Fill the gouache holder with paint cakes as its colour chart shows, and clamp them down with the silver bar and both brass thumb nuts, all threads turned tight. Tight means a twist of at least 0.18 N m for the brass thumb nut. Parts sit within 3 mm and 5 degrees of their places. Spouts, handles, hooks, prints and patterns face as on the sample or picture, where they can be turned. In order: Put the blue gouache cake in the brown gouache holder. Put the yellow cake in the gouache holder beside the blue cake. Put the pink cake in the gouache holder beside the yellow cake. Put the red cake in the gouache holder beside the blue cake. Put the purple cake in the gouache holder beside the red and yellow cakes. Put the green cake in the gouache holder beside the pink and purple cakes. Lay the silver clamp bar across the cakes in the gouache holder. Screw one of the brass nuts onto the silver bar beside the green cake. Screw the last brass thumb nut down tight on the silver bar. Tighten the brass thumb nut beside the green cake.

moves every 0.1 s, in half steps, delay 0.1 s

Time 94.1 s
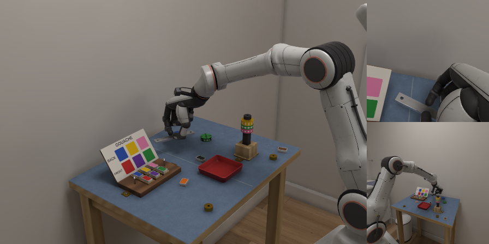C525 R488670588478597488449499586005t524546655i526581657m509564589r486560580l469559573e585577492

R505478398498484498500
R478486396498484498500
R461494399498484498500
R449498404498484498500
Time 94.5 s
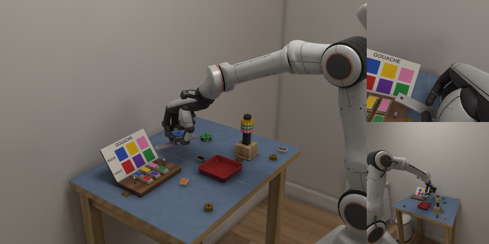C525 R485667566480597486440499580005t524546655i526581657m509564589r486561580l469559572e591573482

R442502412498484498500
R439504420498484500500
R442508434498484500500
R450512449498484500500
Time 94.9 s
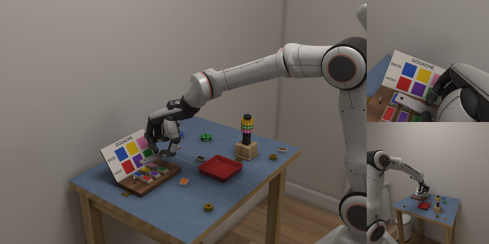C525 R472668549483597484431500572005t524546655i526581657m509564589r486561580l469559572e588573480

R462518463498484502500
R477522479498486502500
R491514491498492502500
hold
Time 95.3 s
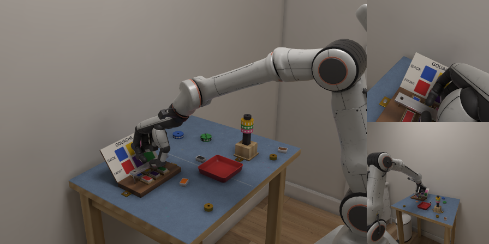C525 R466672544485597482424501565005t524546655i526581657m509564589r486561580l469559572e584575482

R502496500
hold
hold
R502498500500502502500
R504500501498504502500
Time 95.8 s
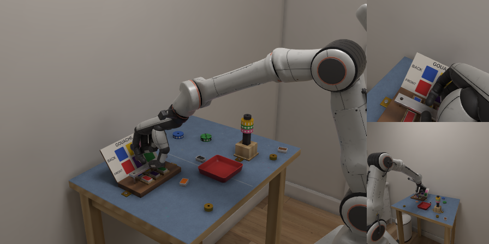C525 R466672544484597481425500566005t524546655i526581657m509564589r486561580l469559572e584575482

R504502501
R502504502
R502506500
R502508500
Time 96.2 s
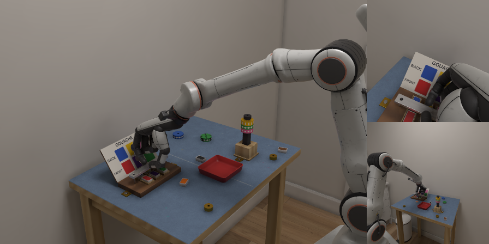C525 R466673544483597481426500567005t524546655i526581657m509564589r486561580l469559572e584575482

hold
hold
hold
hold
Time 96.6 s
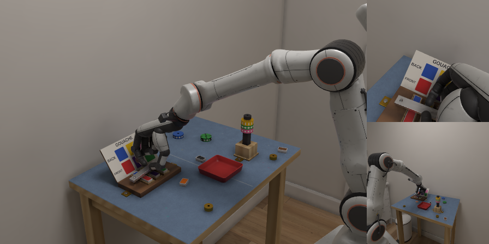C525 R466674544483597481426500567005t524546655i526581657m509564589r486561580l469559572e584575482

R504498497498500502500
hold
R504498499496500503500
hold
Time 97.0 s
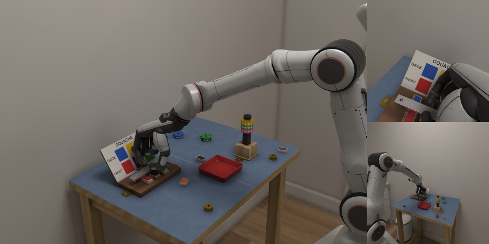C525 R466674544481596479426500567005t524546655i526581657m509564589r486561580l469559572e584575482

R502498500496500503500
R502496500
R500498502496500503500
R500498502497500505500
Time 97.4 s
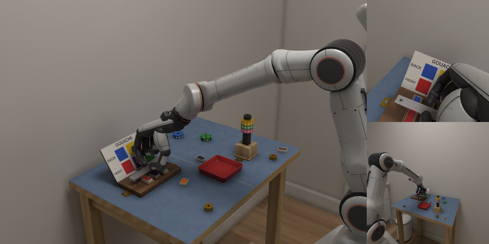C525 R466674544480595478426500567005t524546655i526581657m509564589r486561580l469559572e584575483

R502498500
R504496499498500502500
R504498499496500503500
hold
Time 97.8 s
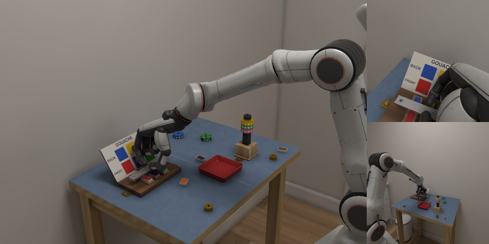C525 R466674544478595476426500567005t524546656i526581657m509564589r486561580l469559572e584575483

R502498500
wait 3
R502500500
R502504502
R502506502t502511494
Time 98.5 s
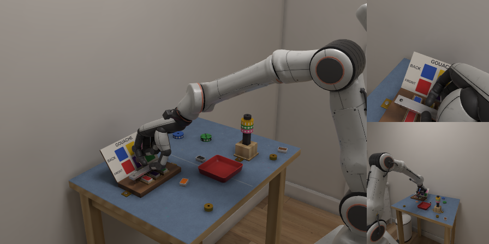C525 R466675544478594475426500567005t524546656i526581657m509564589r486561580l469559572e584575483

R502508500
R502508500
R502508500
R502508500
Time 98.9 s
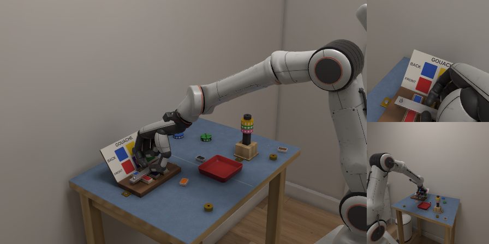C525 R466676544478594475426500567005t525546655i526581657m509564589r486561580l469559572e583575484

hold
hold
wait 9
R504502499
R504500499
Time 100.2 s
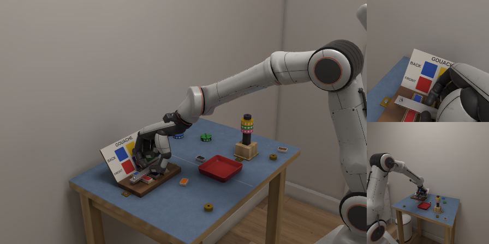C525 R466677544478594475426500567005t525546655i526581657m509564589r486561580l469559572e583576484

R506500499
hold
R504496499
R504496497
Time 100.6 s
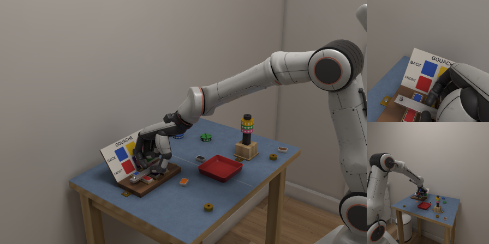C525 R466677544478594475426500567005t525546655i526581657m509564589r486561580l469559572e583575484

R502496498
R498496498
R498498500
R500498502
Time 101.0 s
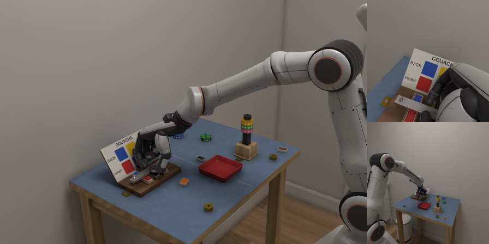C525 R466677544478594475426501567005t525546655i526581657m509564589r486561580l469559572e583576484

hold
R502498502
R504498501
hold
hold
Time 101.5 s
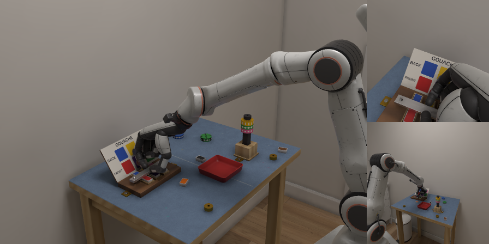C525 R466677544478594475426500567005t525546655i526581657m509564589r486561580l469559572e583576484

Rt500511496
R502496500t500505498i500496498
R502494500t500499500i500501500
R502492500
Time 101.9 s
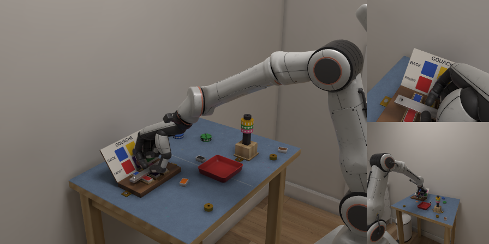C525 R466677544478594475426500567005t525546655i526581657m509564589r486561580l469559572e583576484

R502490500t500498500i500502500
R502486500t500497500i500503500
R506482497t500494500i499509500m500498507r500500504l500499502
R516480487502508498500t499489500i498514499m500499508r500499506l501497508
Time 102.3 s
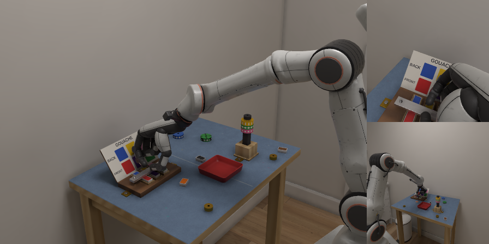C525 R466674544478594475426500567011t525542655i526585657m509563591r486561580l469559573e584575483

R531482475505516495500t498488502i498515499m500500508r500497510l500498505
R545484461507518493500t498493500m500500508l501497505
R555492451509520491500t499499499i499504500m500499507r500500503l501498504
R563498446509522491500m500499506r500500503
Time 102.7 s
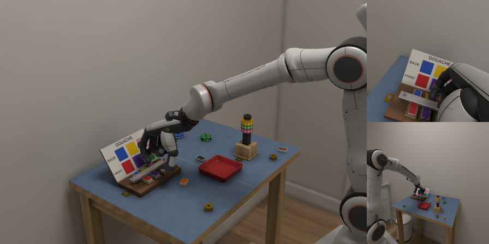C525 R475672537479596482436500577028t523532655i524600656m509562602r486558590l470555580e594571474

R564498444507520491500r500500503l501500503
R568502441506522489500
R572504439508524487500r500499502l500501502
R577506434508524485500
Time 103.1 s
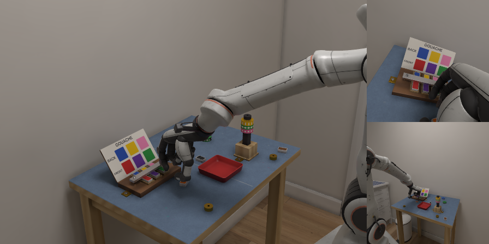C525 R489672524483598491450499587026t523533654i523600656m509562605r486558593l470555584e609570465

R577508434506524485500
R573510436504524485500
R570512439504524485500
R562514444502522486500
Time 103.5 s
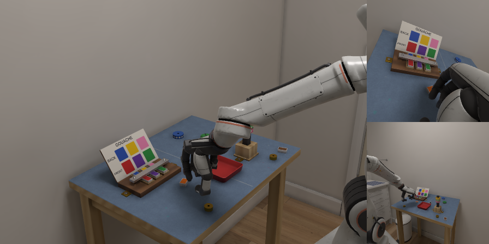C525 R505674510490599498467499594026t523533654i523600656m509562605r486557594l470555584e621571463

R553514452502520486500
R541516463500518488500
R528520472500518488500
R515518482499514490500
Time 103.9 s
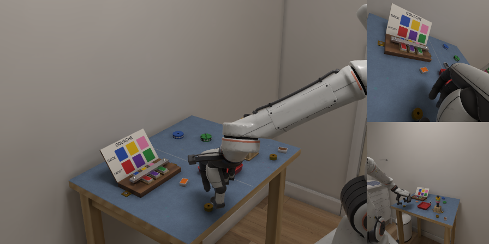C525 R514677503496600501480499598026t523533654i523600656m509562605r486557594l470555584e623571464

hold
hold
hold
hold
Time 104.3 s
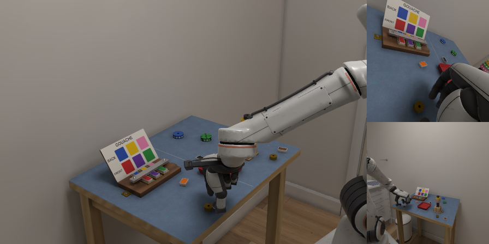C525 R515679501500600500484500599026t523533654i523600656m509562605r486557594l470555584e620571465

hold
R502500502
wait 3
R497514505t501507500i501495500
R491526509
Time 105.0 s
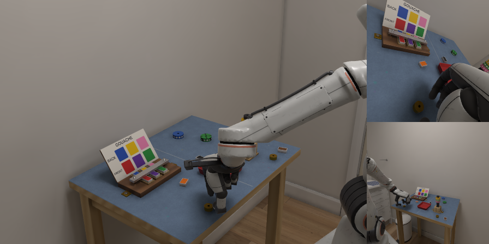C525 R515679501500600500484500599026t523533654i523600656m509562605r486557594l470555584e620571465

R489530506i501495500
R488524502i500495500
R492518499t500501500i500495500
R496510499t500501500i500495500
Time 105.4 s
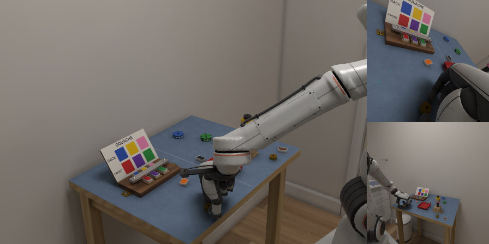C525 R512686502500600500484500599015t524540655i524592657m509562605r486557594l470555584e613570465

R500504500t500502500i501495500
R502502502t500503500i500495500
Rt500503500i500496500
R502500502t500499500i500496501
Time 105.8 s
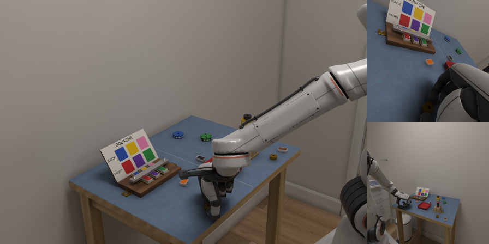C525 R512686502500600500484500599011t524543655i525587656m509562605r486557594l470555584e612570465

R502494502t500500499i500499499
R502486502t501504498i501497498m500500497r500500497l501501497
R502472500t501508497i501495497m500499495r500500496l501501496
R500464500r500500496
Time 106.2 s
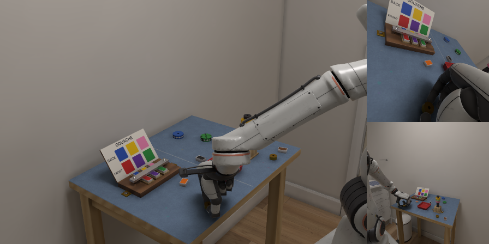C525 R512683502500600500484500599009t525544654i525586656m509562602r486557591l470556582e614570465

R500474500t500507498i501493498m500500495r500500496l501501496
R502490502m500500495r500500496
Rr500500496l501501497
Rt500507498i501492497m500500496r500501496l500501497
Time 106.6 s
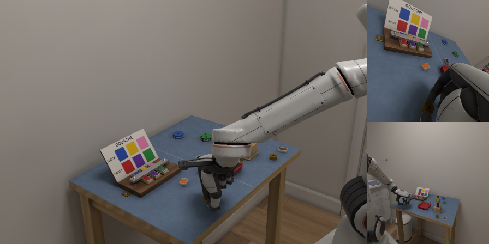C525 R512680502500600500484500599008t525544654i525586656m509561596r486557586l470557578e616570465

R498498502m500500496r500501496l500501497
R492492515500504500500
R483486533500508500500m500501497r499501496l500501497
R471484551500510500500
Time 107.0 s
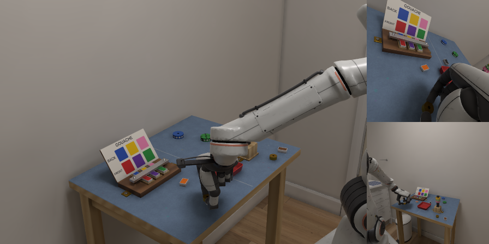C525 R510678506500600500487500599008t525544654i525585656m509561592r486558582l470558574e613570465

R465484562502512500500
R456482573502512500500m500502498r500502499l500500499
R453482580502512500500
R450482586502514502500
